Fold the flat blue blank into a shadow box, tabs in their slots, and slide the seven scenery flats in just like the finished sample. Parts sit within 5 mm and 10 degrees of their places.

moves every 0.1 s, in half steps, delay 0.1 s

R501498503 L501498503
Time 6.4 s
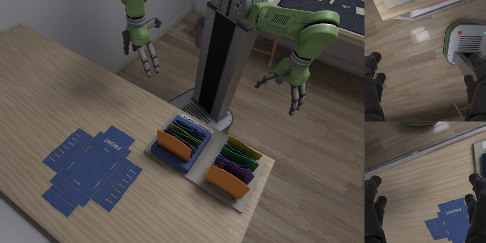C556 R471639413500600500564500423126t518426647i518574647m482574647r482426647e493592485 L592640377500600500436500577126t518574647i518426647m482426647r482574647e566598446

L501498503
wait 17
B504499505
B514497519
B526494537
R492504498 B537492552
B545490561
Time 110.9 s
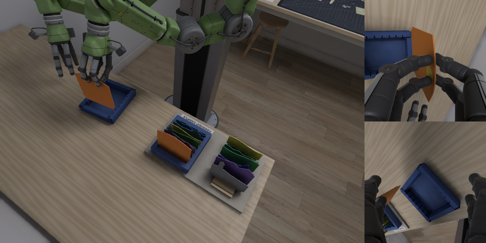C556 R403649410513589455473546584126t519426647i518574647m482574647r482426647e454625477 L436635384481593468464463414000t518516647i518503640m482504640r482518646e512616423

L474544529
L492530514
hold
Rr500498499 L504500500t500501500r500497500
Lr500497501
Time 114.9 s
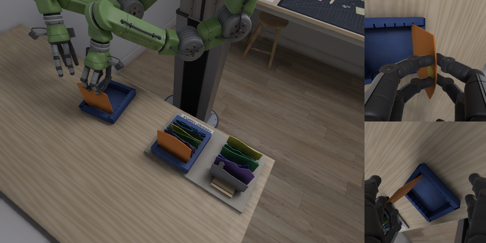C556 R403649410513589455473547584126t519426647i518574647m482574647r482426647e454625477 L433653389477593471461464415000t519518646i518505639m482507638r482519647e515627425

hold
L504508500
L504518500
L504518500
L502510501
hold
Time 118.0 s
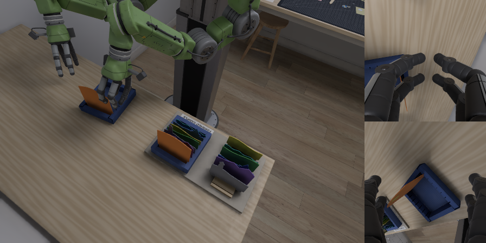C556 R403649410513588455473547584126t519426647i518574647m482574647r482426647e454625477 L459639361478593470459463417011t519520646i518492646m482492647r482520646e527623416

L579494422496502495500
L579496422498500496500
L581496423498500496500
L582496425498502496500
L584496429496502495500
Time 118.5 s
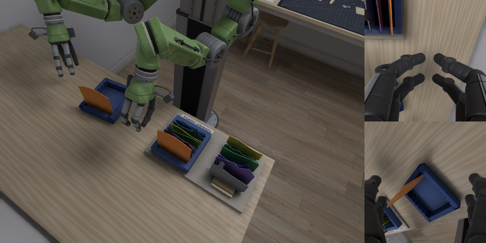C556 R403649410513589455473547584126t519426647i518574647m482574647r482426647e454625477 L480638339481593468456463418011t519520646i518492646m482492647r482520646e534622409

L588498431496500495500
L592500436496500495500
L595502442496502495500
L599504452496502495500
L602508461496502495500
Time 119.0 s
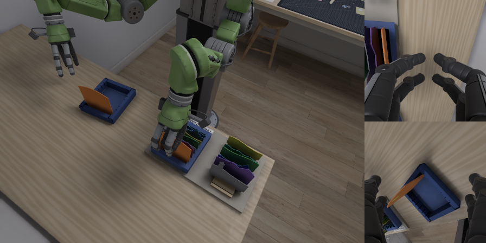C556 R403649410513589455473547584126t519426647i518574647m482574647r482426647e454625477 L505639321484593466453463420011t519520646i518492646m482492647r482520646e541621403

L606512475494502494500
L607516492495502492500e535508519
Re497506498 L606520514495502492500e534510537
L601526530495502492500
L598534535495502492500
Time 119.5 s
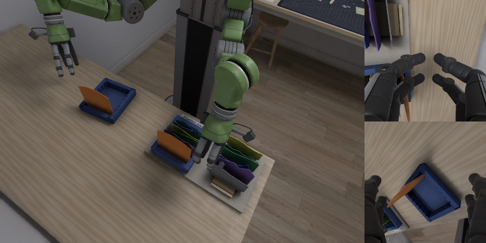C556 R403650409513589455473546584126t519426647i518574647m482574647r482426647e454626476 L533643318488592463450462423011t519520646i518492646m482492647r482520646e551624410

L588538532495502492500
L566548526
L542550516499500497500
L521532508
hold
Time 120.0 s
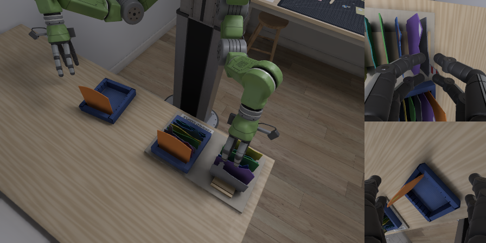C556 R403649410513589455473546584126t519426647i518574647m482574647r482426647e453626476 L552655324491591460447462424011t519520646i518492646m482492647r482520646e554630419

hold
hold
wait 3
L499500502
hold
hold
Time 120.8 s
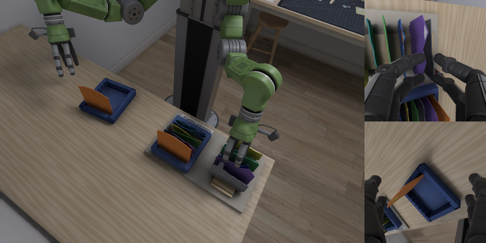C556 R403649409513589455473546584126t519426647i518574647m482574647r482426647e453626476 L551655325491591460447462424011t519520646i518492646m482492647r482520646e554630419

L501498503
L501502503
L502522501500502500500
L503542502
L505538503
L506522506
